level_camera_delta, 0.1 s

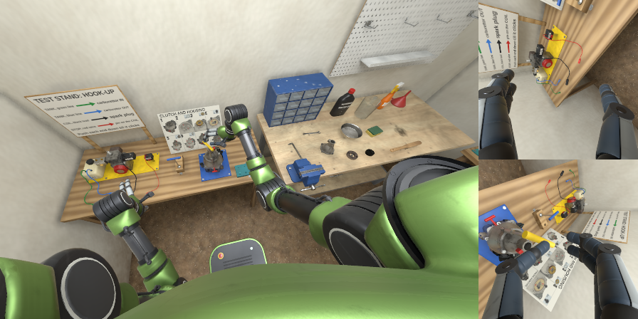R -152 640 508, -81 59 7, -58 -81 5, 26, tips 0 -22 145, 12 21 146, -12 21 146. L -458 686 236, -46 65 61, 39 76 -51, 126, tips 0 75 145, 12 -74 147, -12 -74 147. Base. Head -12 58. Camera 1834, 0 85 53, 100 0 0

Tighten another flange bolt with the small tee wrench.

R506501511500437501499t500500500i500500500m500500500 L500500500 B500500500
